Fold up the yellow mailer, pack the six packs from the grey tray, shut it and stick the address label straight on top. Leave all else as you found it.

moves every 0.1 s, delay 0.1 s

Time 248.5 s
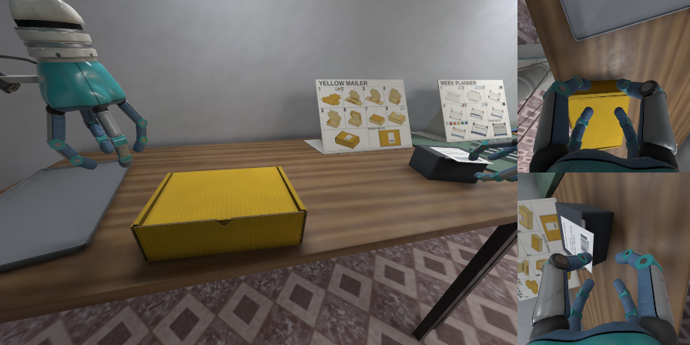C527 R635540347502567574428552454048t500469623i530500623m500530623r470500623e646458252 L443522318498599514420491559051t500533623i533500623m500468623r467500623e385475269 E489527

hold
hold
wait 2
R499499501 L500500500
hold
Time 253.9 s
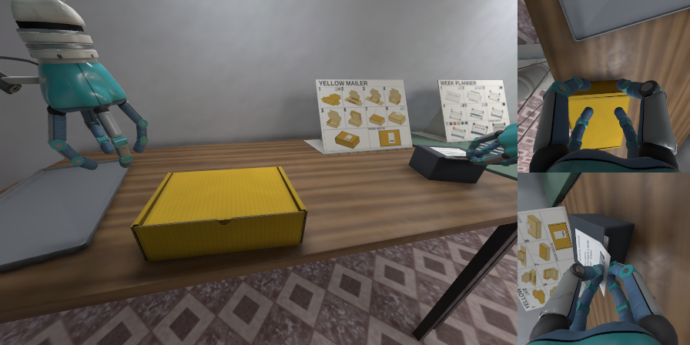C527 R640539358505566575427553458000t500494621i507500622m500506622r490500622e645464258 L443522319498599514420491559051t500533623i533500623m500468623r467500623e385475269 E489527

R501499497
R501496497
R501490498
R501484500t500512492r520500486
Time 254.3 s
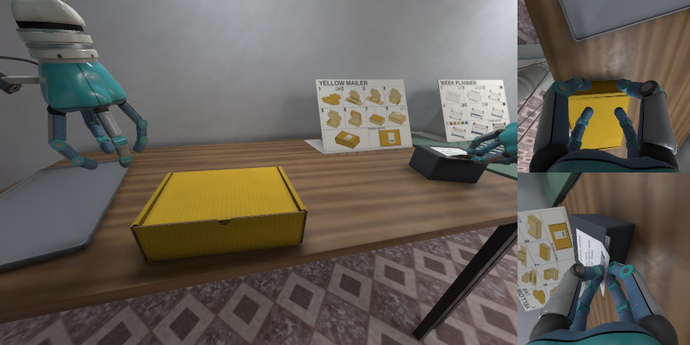C527 R640538358505567574426553457000t500494621i506500622m500506622r492500622e645463257 L443522319498599513420491559051t500533623i533500623m500468623r467500623e385475269 E489527

R500481503500500500500t500509494i481500487m500481487r517500489
R501480504t500507496i484500490m500484490r513500492
R501478505
R502473508500501501500
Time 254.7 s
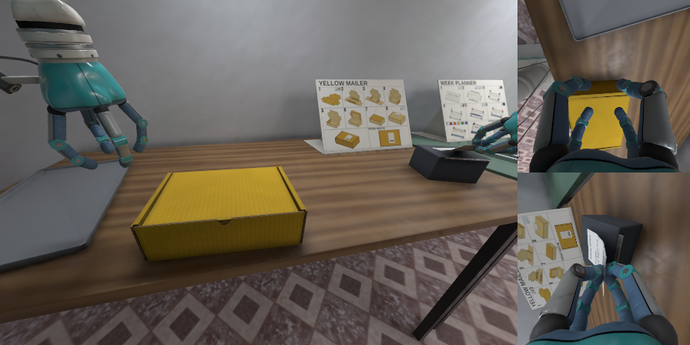C527 R640531359505567574426553457000t500494621i506500622m500506622r493500621e645459257 L443522319498599514420491559051t500533623i533500623m500468623r467500623e385475269 E489527

R503466511501501503500
R504460513501502505500
R504456515501503506500
R502465512501502505500
